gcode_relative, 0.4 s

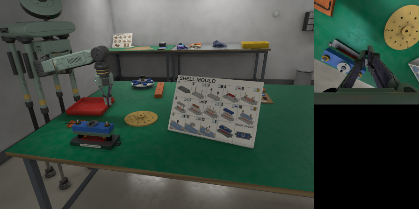R 816 -145 169, 0 1 -100, 55 83 1, 5. Base. Camera 1608 -820 552, -53 76 -38, 83 56 -5

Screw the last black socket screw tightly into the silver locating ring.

G91 G1 X10.3 Y-78.8 Z7.0 A-0.2 B0.2 C4.2 S0.1
